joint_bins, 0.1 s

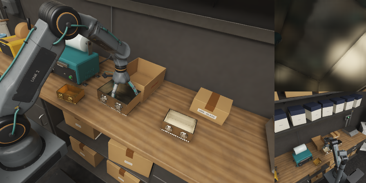R joints 15 34 96 -24 60 -22, 548 -155 977, -4 -10 -99, 100 -5 -4, 142, tips 0 -75 147, 84 39 141, -84 38 142. Torso joints 532. Camera -55 -531 1557, 72 33 -61, 49 -87 10

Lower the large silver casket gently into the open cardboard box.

128 128 128 128 128 128 255 128 128 128 128 128 128 128 129 127 135
